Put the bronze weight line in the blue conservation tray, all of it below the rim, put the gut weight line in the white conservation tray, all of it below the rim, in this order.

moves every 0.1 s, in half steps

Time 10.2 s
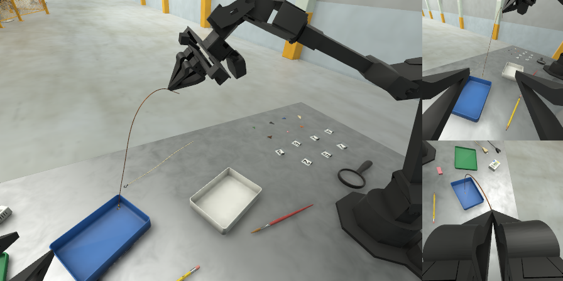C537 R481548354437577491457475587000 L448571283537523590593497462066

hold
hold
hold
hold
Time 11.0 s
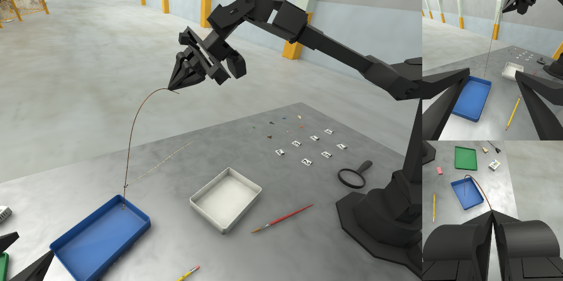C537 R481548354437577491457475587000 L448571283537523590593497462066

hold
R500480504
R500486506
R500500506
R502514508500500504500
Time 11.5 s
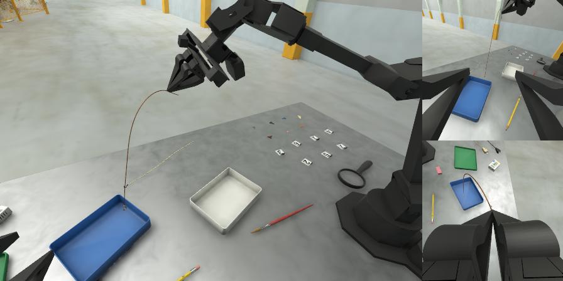C537 R480550355437577491457475587000 L448571283537523590593497462066

R506524508
R508526508
R511526509
R513522511502500508500
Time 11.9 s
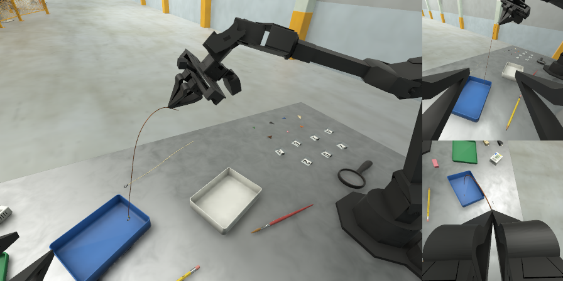C537 R480560355438578490456476587000 L448571283537523590593497462066

R517518519
R521512527
R530504534501500510500
R534496542
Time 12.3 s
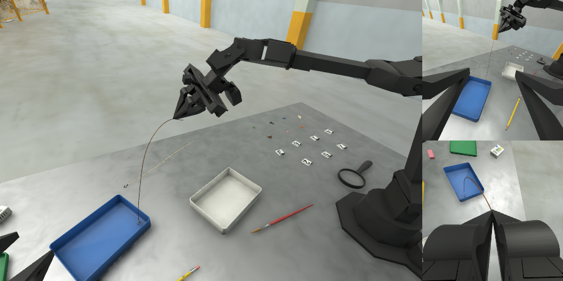C537 R482568358438578490455476586000 L448571283537523590593497462066

R534494544
R530496538
R519502523
R506506504502500508500
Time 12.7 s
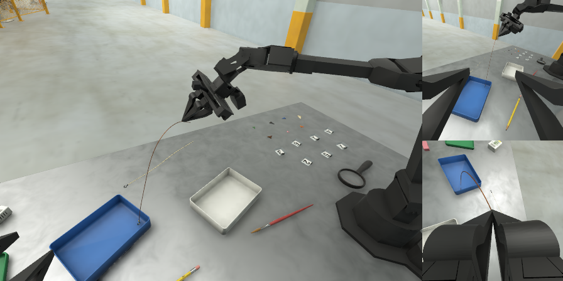C537 R487574365438578490456476586000 L448571283537523590593497462066

R489506475504500506500
R469506446
R445506411506498502500
R426510388506498500500
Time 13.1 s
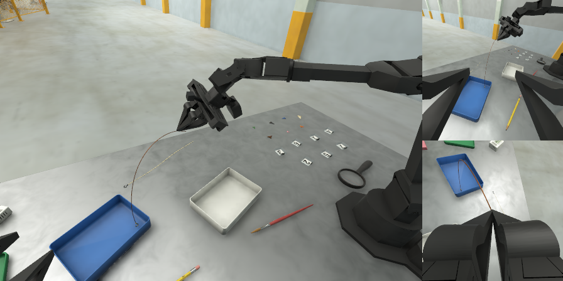C537 R483579357439578491456475587000 L448571283537523590593497462066

R410508381510498501500
R402502383512498503500
R400510389516496505500
R403518399518494505500
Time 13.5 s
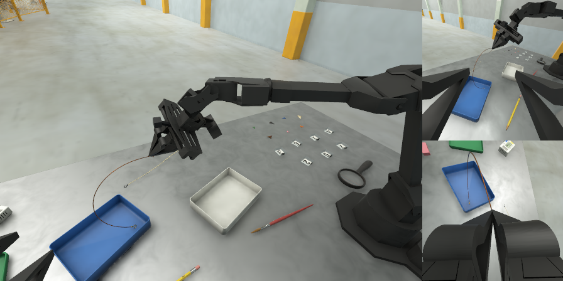C537 R468584339440580495455471585000 L449571283537523590593497462066

R407528417524492505500
R413536439528490503500
R422544464534486500500
R431552486538486500500
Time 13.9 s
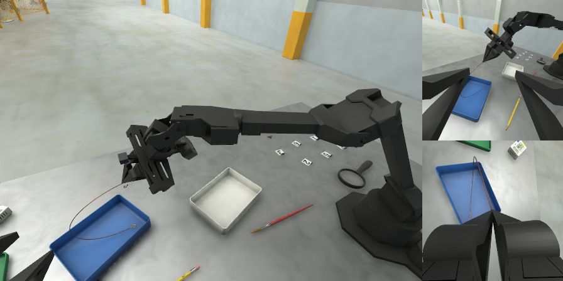C537 R456595329442582504449460576000 L449571283537523590593497462066

R436558501542484502500
R436562507546482506500
R438562505546482508500
R442562501545482510500
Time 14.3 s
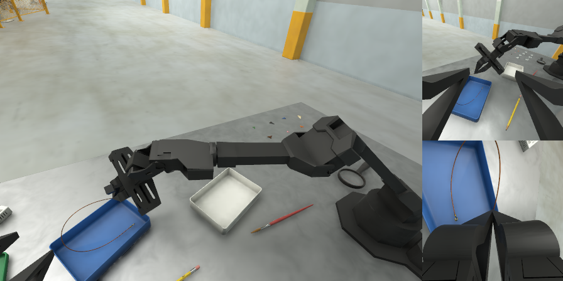C537 R447610331443580518442445560000 L449571283537523590593497462066

R452556497539482510500
R464546494533482510500
R474532493524482507500
R480518493518484505500
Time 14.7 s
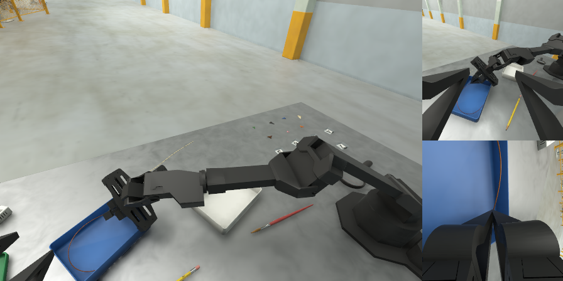C537 R443623331441576526437436544000 L449571283537523590593497462066

R486504493
R488490493506492506500
R490478493
R492476492
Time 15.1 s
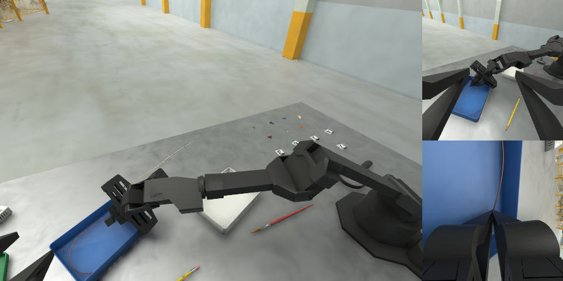C537 R442626331440576526436435540000 L449571283537523590593497462066

hold
hold
R494476492502496504515
hold
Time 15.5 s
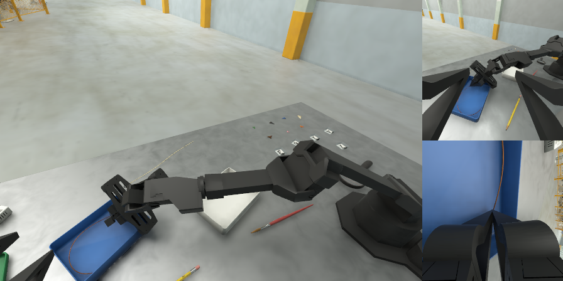C537 R442626331440575526436435540000 L449571283537523590593497462066

hold
R494476492500498506500
hold
hold
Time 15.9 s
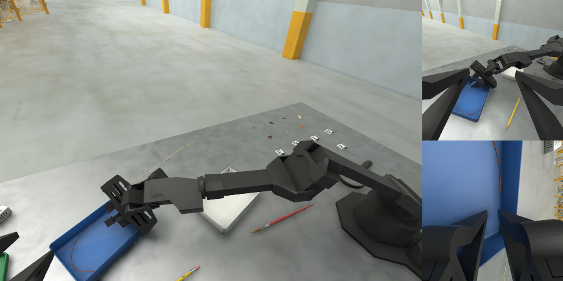C537 R442626331439575526436434539015 L449571283537523590593497462066

hold
hold
hold
hold
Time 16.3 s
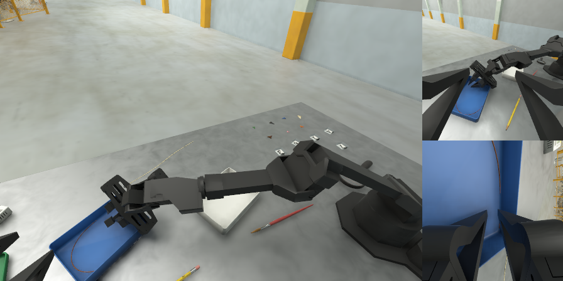C537 R442626331439575526436434539015 L449571283537523590593497462066

hold
hold
hold
hold
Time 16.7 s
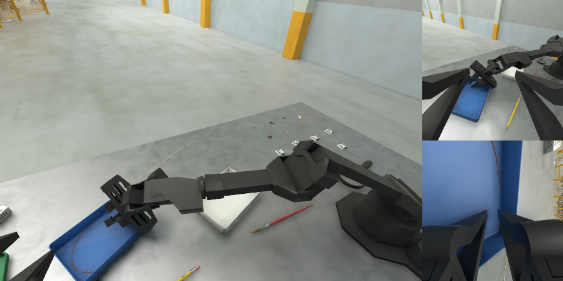C537 R442626331439575526436434539015 L449571283537523590593497462066

hold
hold
hold
hold
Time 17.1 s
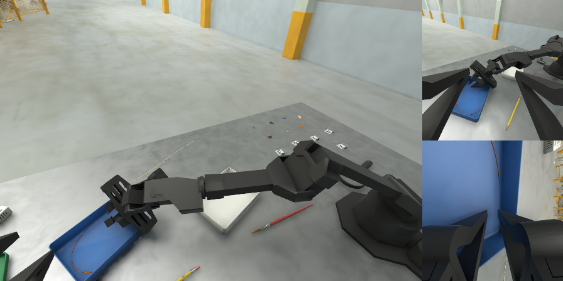C537 R442626331439575526436434539015 L449571283537523590593497462066

hold
hold
hold
hold
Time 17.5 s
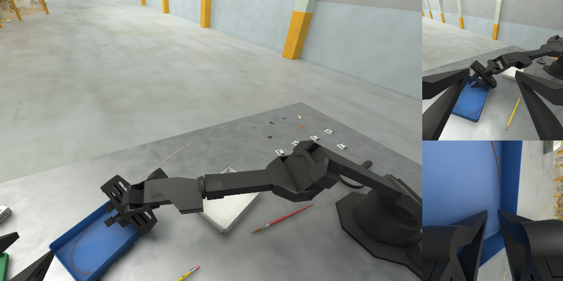C537 R442626331439575526436434539015 L449571283537523590593497462066

hold
R498466494498500504500
R500450492496500502500
R506424492494500500500
R512392495490498503505
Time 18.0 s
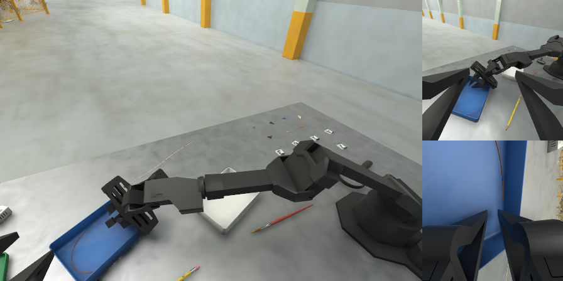C537 R443627331441576526434436539015 L449571283537523590593497462066

R521370513484502503500
R530362540480506503513
R542382582474512499500
R554408617472518495523
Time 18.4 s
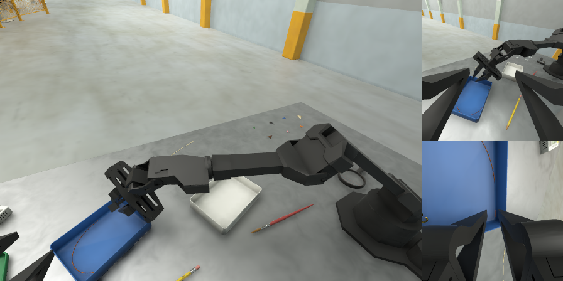C537 R448616332445582519431443546020 L449571283537523590593497462066

R561426637468522494500
R566436643468524494518
R567440639466522494500
R569440633466522494510
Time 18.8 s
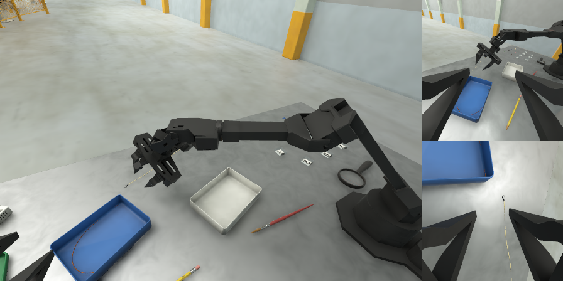C537 R459613354454588510434459563047 L449571283537523590592497462066

R569442629466522494500
R567444627468522492508
R565446627468522494500
R563446627468522496500
